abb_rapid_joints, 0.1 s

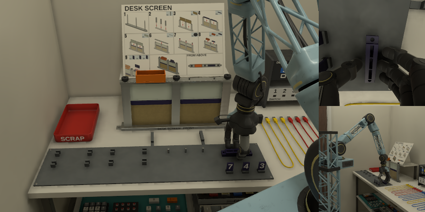R joints 6 48 -21 122 59 17 -52, 561 -219 26, 5 -2 -100, 90 -43 6, 29, tips 0 -32 176, 30 29 178, 0 20 180, -30 28 178. Torso joints 568. Base. Camera -116 449 761, 76 -39 -52, -46 -89 -1
MoveAbsJ [6.0,47.9,-20.6,121.6,59.1,17.4,-51.7], vmax, fine, tool0;
g_MoveTo 28.7;
Set_thumb [0.0,-31.8,176.4];
Set_index [30.3,28.6,177.9];
Set_middle [0.0,20.3,179.5];
Set_ring [-30.3,28.3,177.8];
Set_torso [568.1];
Set_base [0.0,0.0,0.0];

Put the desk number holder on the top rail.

MoveAbsJ [5.9,48.0,-20.4,121.5,59.4,17.3,-51.5], vmax, fine, tool0;
g_MoveTo 29.7;
Set_thumb [0.0,-33.0,176.7];
Set_index [30.3,28.0,178.0];
Set_middle [0.0,20.4,178.7];
Set_ring [-30.3,27.7,177.8];
